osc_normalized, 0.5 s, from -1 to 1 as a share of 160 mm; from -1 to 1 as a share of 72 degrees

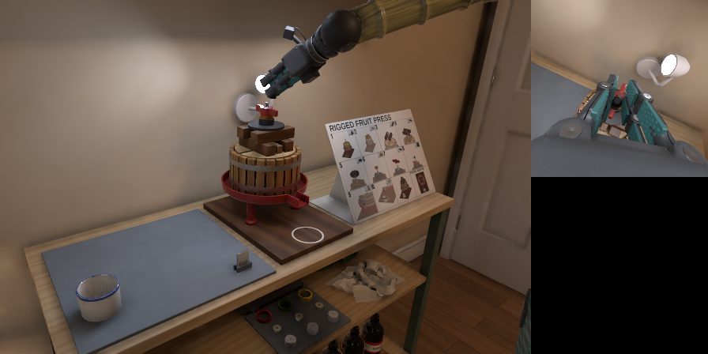R 828 -262 1124, 81 -5 -59, -6 -100 0, 18. Camera 227 542 1274, 56 -74 -37, -79 -62 3

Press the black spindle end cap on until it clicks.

[0.143, -0.053, -0.080, -0.001, -0.007, -0.007, 0.84]
